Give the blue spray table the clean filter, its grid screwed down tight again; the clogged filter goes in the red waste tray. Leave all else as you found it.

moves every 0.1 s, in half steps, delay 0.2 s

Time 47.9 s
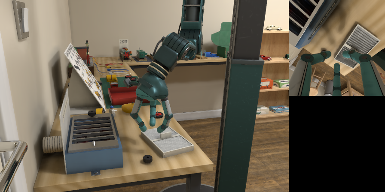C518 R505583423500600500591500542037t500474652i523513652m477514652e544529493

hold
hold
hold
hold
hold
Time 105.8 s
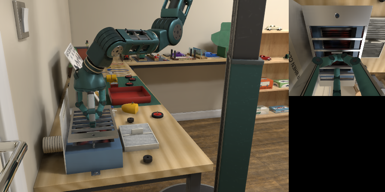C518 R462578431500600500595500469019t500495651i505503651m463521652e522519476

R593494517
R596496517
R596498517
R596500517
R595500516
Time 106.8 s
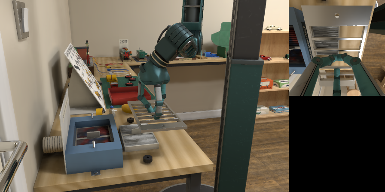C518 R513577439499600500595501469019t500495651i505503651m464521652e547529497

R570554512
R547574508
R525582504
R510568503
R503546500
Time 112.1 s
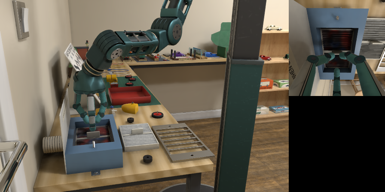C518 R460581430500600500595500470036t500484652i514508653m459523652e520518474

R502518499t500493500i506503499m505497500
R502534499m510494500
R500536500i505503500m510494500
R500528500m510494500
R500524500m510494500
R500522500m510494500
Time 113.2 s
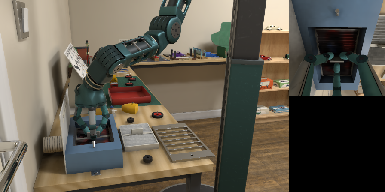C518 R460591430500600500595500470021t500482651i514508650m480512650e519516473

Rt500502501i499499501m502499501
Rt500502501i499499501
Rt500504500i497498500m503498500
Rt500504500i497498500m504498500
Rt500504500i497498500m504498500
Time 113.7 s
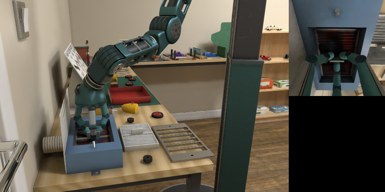C518 R460591430500600500595500470018t500484652i514508652m482510652e519516473

Rt500504500i496498500m504498500
Rt500504500m504498500
Rt500504500i496498500m504498500
Rt500504500i496498500m504498500
Rt500505500i496498500m499500500
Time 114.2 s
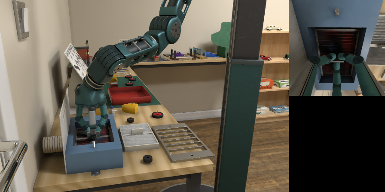C518 R460591430500600500595500470009t500489652i510506652m487508653e519516473

Rt500505500i501500500
Rt500501499i498499499m503498499
Rt500505496i492495495m510494495
Rt500509494i486492492m516491492
Rt500511494i486492491m516491491
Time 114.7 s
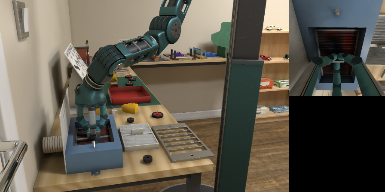C518 R460591430500600500595500470005t500492652i508504652m487508653e519516473

Rt500508496i490494494m512493494
hold
Rm512493493
Rm512492493
hold
R500496500
R500476500
R500456500
R500444500
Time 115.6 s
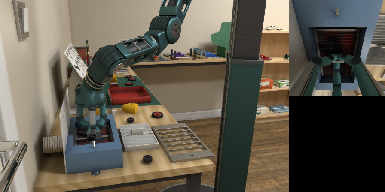C518 R460591430500600500595500470003t500493652i507504652m488507653e519517473

R502438506500502500500
R509430526500510500500i490493494m513491493
R517430552502518499500t500509495i488492492m515490491
R526448582502528499500t500510494i487491491m516489490
R533474604500536500500t500511494i486490490m517489489
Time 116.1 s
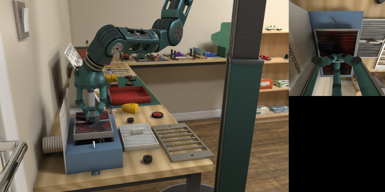C518 R462572436500600500593500463003t500493652i506504652m488507653e523520478

R537492614500540500500i486490490m517489489
R539498617502540499500i486490490m517489489
R538500615502540499500i486490490m516489489
R536502616502540499500i486490490m516488489
R535504615502540499500i486490490m516488489
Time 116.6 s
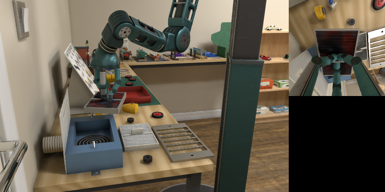C518 R471568462500600500577500436002t500493651i506504652m488507652e534528495

R535504615502540499500i487490490m516488489
R529506617502540499500i487490490m516488489
R525512617502542499500i487490491m516488490
R516518616503542500500i487490491m516488490
R509524616503542500500i487490491m516488490
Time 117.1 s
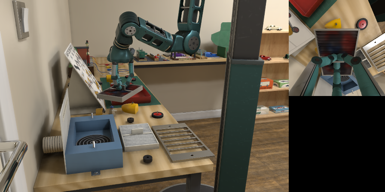C518 R480570493500600499548499412002t500493651i506504651m488507652e546530507

R502528616502544499500i487490490m516488489
R499530619502544499500i487490490m516488489
R498532617503544500500i487490490m516487489
R498532617503544500500i487490491m516487490
R498530617503542500500i487490491m516487490
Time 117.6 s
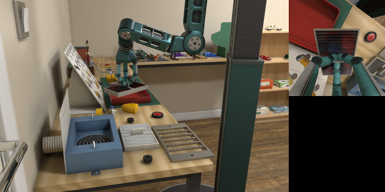C518 R482576525501600499509499400002t500493651i506504651m488507652e548530508

R497530613503540500500t500510495i487489491m516487489
R496526594503534500500i487489491m516487489
R497518571503526500500i487489491m516487489
R498508538503514500500i487489490m516487489
R499502513t500508495i490490492m514488490
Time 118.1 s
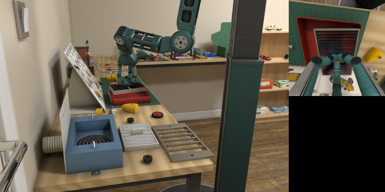C518 R482584553500600499474499404002t500493652i506504652m488507652e538529513

R498500501t500507496i491491493m512489492
Ri492492494m511490492
Ri492492494m511490492
Ri492492494m511489492
Ri492492494m511489493
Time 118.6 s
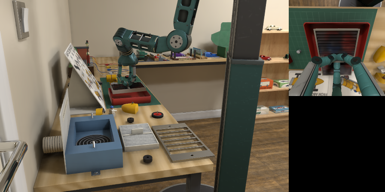C518 R482585556500600500470500405003t500493652i506504652m488507652e537529513

Ri492492494m511489493
R502502499i492492494m511489492
R506512501i492492494m511489492
R507526503i492492494m511489492
R504534502i492492494m511489492
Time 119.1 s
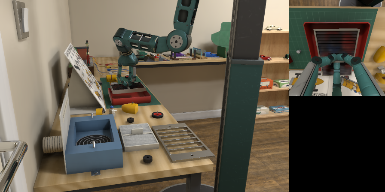C518 R482587556500600500470500405003t500493652i506504652m488507652e537529513

R501534502i492492494m511489492
R500534500i492492494m511489492
R500532500i493492494m511489492
R500520500i493492494m511489492
Ri493491495m511489493
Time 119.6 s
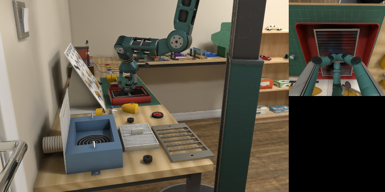C518 R482595556500600500470500405003t500493652i506504652m488507652e537529513

Ri492491494m511489493
Ri493491494m511489493
Rt500505497i494493496m508491495
Rt500502499i498498499m503497498
Rt500499500i501500500m499500500
Rt500499500i501501500
Rt500498500i502501500m499501500
Rt500497500i502501500m498501500
Rt500492500i507504500m495503500
Rt500488500i511506500m491505499
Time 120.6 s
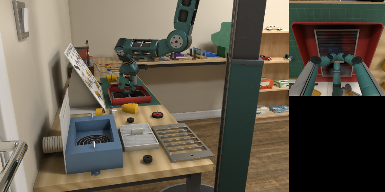C518 R483596556500600500470500405008t500490652i509505652m485509653e537529513

Rm493504500
Ri506503501m496502500
Rt500498501m500500501
Rm502499500
R500494500m503498500
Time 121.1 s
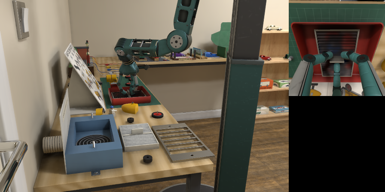C518 R483596556500600500470500405030t500478652i519511652m478513652e537529513

R500476500
R500460497
R502456489499496498500
R503464476499490498500
R505480442500476500500
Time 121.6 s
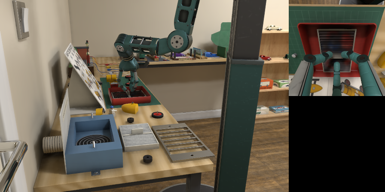C518 R483588555500600500472500404028t500478653i519511653m481511652e538529513

R510494407500464500500
R513500387500456500500
R514502385500452500500
R514502382498452501500
R512502383497452500500
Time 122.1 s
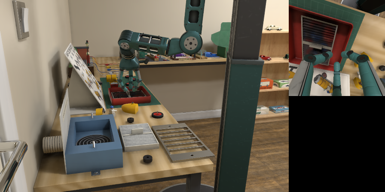C518 R485586532501600501504501400028t500478653i519511653m481511652e551530508

R511502384497452500500
R511502381497452500500
R513502380497452500500
R511502381497452500500
R511502381497452500500
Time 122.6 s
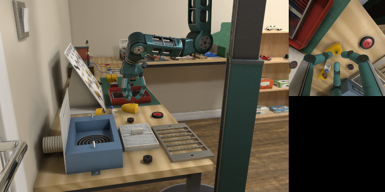C518 R489586500500600501547501412028t500478653i519511653m481511652e557530512

R511502381497452500500
R510502380497452500500
R512502379497452500500
R513502380499452498500
R512500386499454498500
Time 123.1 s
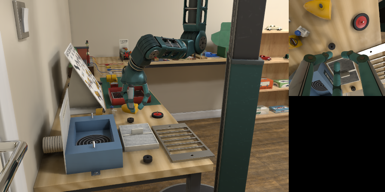C518 R492587465500600501583501445028t500478653i519511653m481511652e549530508

R509500403497462500500
R506500429497472500500
R503500463497484500500
hold
hold
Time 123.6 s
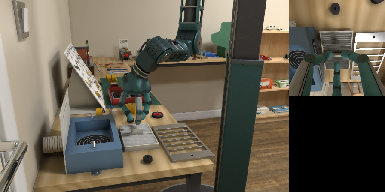C518 R494587446500600501595500468028t500478653i519511653m481511652e544529498

R500500500500500500500
R500500500
hold
hold
R500518500t500503499i497498499m502499499
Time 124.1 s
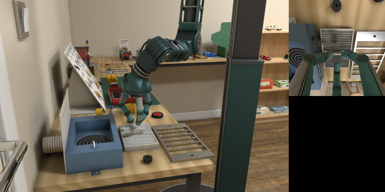C518 R494587446500600501595500469028t500478653i519511653m481511652e544529498

R500532500t500506498i493496497m507496497
R500534500t500502499i498499499m502499499
R499528498t500499501i501501501m499501501
R500524500
R500520500
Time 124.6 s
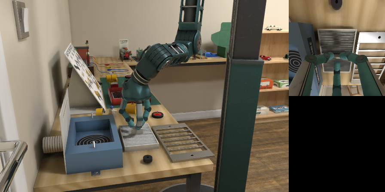C518 R494594446500600501595500469021t500481652i516509651m484509651e543529497

R500512500
hold
hold
Rt500504500i497499500m502499500
Rt500506500i496497500m504498500
Rt500506500i495497500
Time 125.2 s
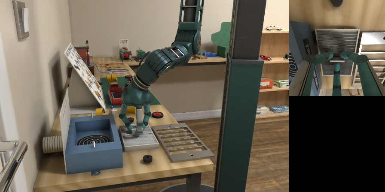C518 R494596446500600500595500469023t500480653i517510653m482510652e543529497

Rt500506500i495497500m504498500
Rt500506500i495497500m504498500
Rt500506500i495497500m504498500
Rt500506500i495497500m501500500
Rt500501499i495497499
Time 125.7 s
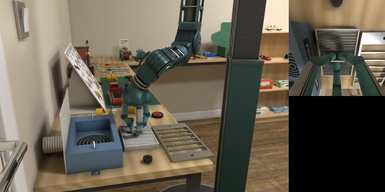C518 R494596446500600500595500469008t500489653i510506653m487508653e543529497

Rt500503499i498499499m503498499
Rt500507496i493496495m510494495
Rt500512494i488493492m516491491
Rt500514492i484491489m519489488
Ri485492490
hold
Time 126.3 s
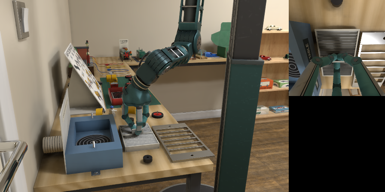C518 R494596446500600500595500469002t500493652i506504652m488507652e543529497

Rm517490490
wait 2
R504478499500496500500
R509452496500488500500
R515430487500472500500
R510422480500460500500t500512494i485491490m518490489
R470440472
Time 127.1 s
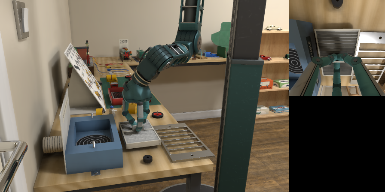C518 R495590445500600500597500475002t500493652i506504652m488507652e545530499

R426468465500498500500
R402486462500512500500
R397496463500518500500
R398500467500522500500
R404500473500522500500
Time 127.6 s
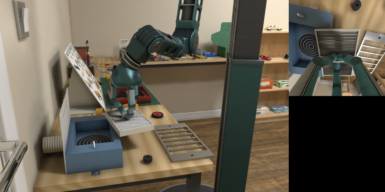C518 R481579437500600500599500484002t500493652i506504652m488507652e534526486

R423498479498518501500
R446498482500512503500
R471498491
R490498497
hold
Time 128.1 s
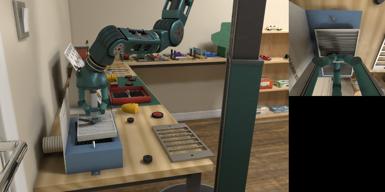C518 R460579430500600501595500469002t500493652i506504652m488507652e520517474

hold
hold
hold
R502514499500502500500
R502530499
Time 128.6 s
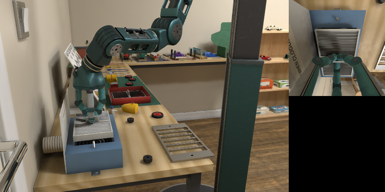C518 R460578430500600500595501469002t500493652i506504652m488507652e520518474

R502536499
R499534498t499511494m519491489
R500534500t499511494m519491489
R500534500t499511494m519491489
R500528500t499511494m519491489
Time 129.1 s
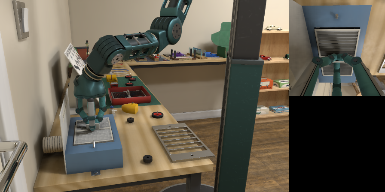C518 R460586430500600501595500468002t500493652i506504652m488507652e519516473

R500520500t499511494m519491489
Rt499511494m519491489
Rt499511494m519491490
R501502502t499511494m519491490
Rt499511493m519491489
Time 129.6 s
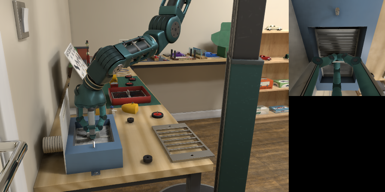C518 R460592430499600500595501468002t500493652i506504652m488507652e518516472

Rt499508495i488494492m514493492
Rt500503499i496498498m505498498
Rt500500501i501500500m499500500
Rt500499500i501501500
Rt500498500i502501500m499501500
R500502500t500497499m499501499
Rt500492500i505503500m495503500
Rt500486499i511506500m489506499
Rt500482500i514508501m483510500
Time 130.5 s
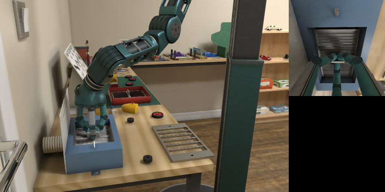C518 R460592430500600500595501468008t500490652i509505652m486508652e518516472

Rt500485500i513507501m483510500
Rt500493500m491505500
Ri506504500
Ri505503500m503498500
Rm505497500
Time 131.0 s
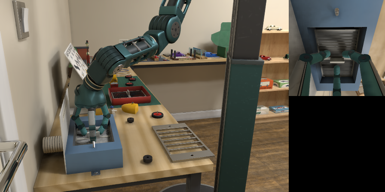C518 R460592430500600500595501468046t500470652i523514652m468518652e518516472

R500494500m505497500
R500478500
R503460500i499499500m503499500
R517450503i498499500
R537452508
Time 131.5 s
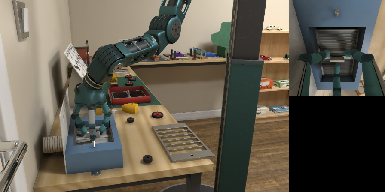C518 R460589430499600500595501468045t500470652i527516652m473515652e519517473

R568472513
R596498517
R610516520
R612522519
R610526520
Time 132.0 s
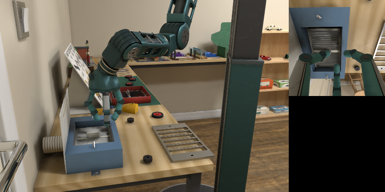C518 R477582433499600500595501468043t500470652i526515652m475515652e533525483

R608528521500498497500
R607526519
R607526519
R607526519
R604524519
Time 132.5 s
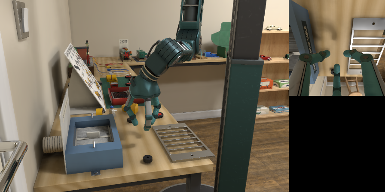C518 R506588438499600500595501469043t500470652i526515652m475515652e546529496

R586520514
R561516510
R532508504
hold
hold
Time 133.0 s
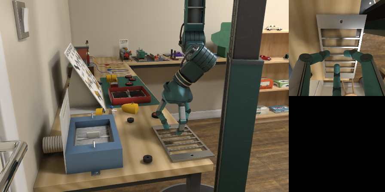C518 R529594442499600500595501469043t500470652i526515652m475515652e549530502

R500500500
hold
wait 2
Rt500504502i496498501m493504501
hold
Rt500504502m493504501
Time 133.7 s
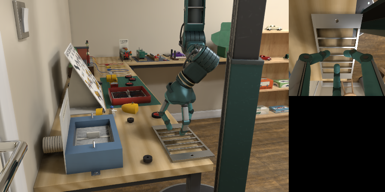C518 R529594442500600500595500469042t500470652i526515652m475515652e549530502

Rt500507500i496498501m494504501
Rt500508499i496498500m494504500
Rt500508498i495497500m494503500
Ri495497499m494503500
Ri495497499m494503499
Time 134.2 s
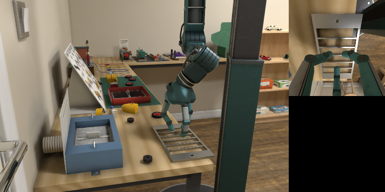C518 R529594442500600501595500469039t500480653i520511654m464521653e549530502

Rt500501500m495503499
hold
Rm498501500
hold
R500504500
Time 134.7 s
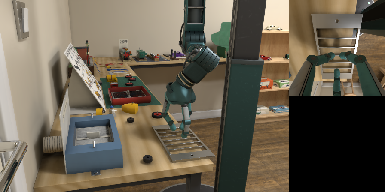C518 R529594442500600501595500469038t500484652i514508653m457525652e549530502

R502520496
R501536492498500501500
R501538494
R500528497
R502514499
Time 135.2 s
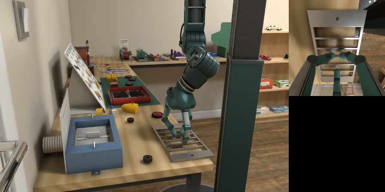C518 R529600441500600500595500469038t500484652i514508653m457525652e549530501

hold
hold
Rt500503500i498499500m502499500
Rt500505500i496498500m504498500
hold
Rt500505500i496498500m504498500
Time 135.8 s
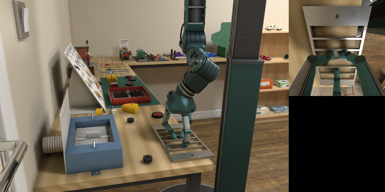C518 R530601441499600500595500469036t500485653i513508652m457525652e549530500

Rt500505500i496498500m504498500
Rt500505500i496498500m504498500
Rt500505500i496497500m504498500
Ri495497500m500500499
Rt500514492i483490489m518489495
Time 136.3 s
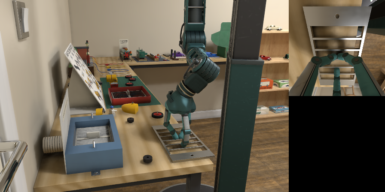C518 R529601441499600500595501469025t500491653i508505653m461522653e549530500

Rt500526481i469482472m536479485
Rt500523483i473484475m532482487
Rt500520488i476486481m526485491
Rt500516491i479488484m520489494
Rt500517490i478487483m521488493
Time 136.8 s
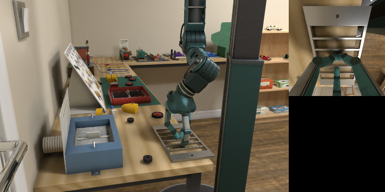C518 R529601441499600499595500469016t500495651i506503652m467519650e549530500

Rt500518489i477486482m522487493
Rt500519488i476486481m523487492
R500496503t500520488i475485480m524486492
R497484502503498500500t500520487i474485479m525486491
R476466497503494500500t500521486i473484477m526485489
R454454491500490500500t500522486m527485488
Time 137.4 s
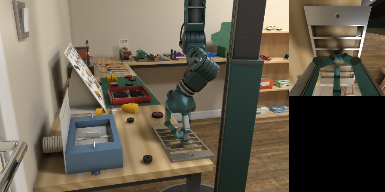C518 R529600441499600500595500470016t500495652i506504652m468519652e549530501

R436450489500484500500t500522485i471483475m528484487
R423450489500482500500t500523484i471483474m529483486
R416454486500480500500t500524483i470483473
R416458486500482500500i469482472m531482485
R416462486500486500500t500525482i468482471m532482484
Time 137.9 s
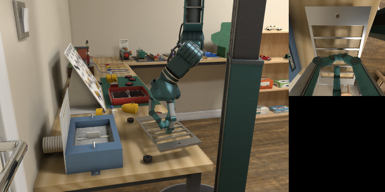C518 R512587438500600500599500484016t500495651i506504652m468519652e547530499

R414466486500490503500t500526482i468481470m533481483
R412474487500498503500t500526481i467481469m533481482
R412480487498504501500t500527480i466480467m534480481
R409486486500510500500t500528479m535480480
R408490485501516502500i465480465m536479480
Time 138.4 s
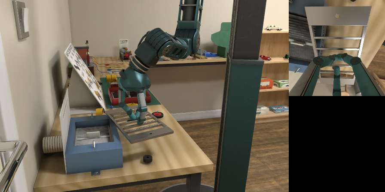C518 R488580435500600500599500490016t500495651i506504652m468519652e539527490

R408494485500520503500t500529478i464479464m537479479
R414498486498522501500t500530477i464479463m538478478
R423498489500520500500i463479462m539478477
R439496490500514500500t500531476i462478460m539477476
R465496496500508503500t500531475i462478459m540477475
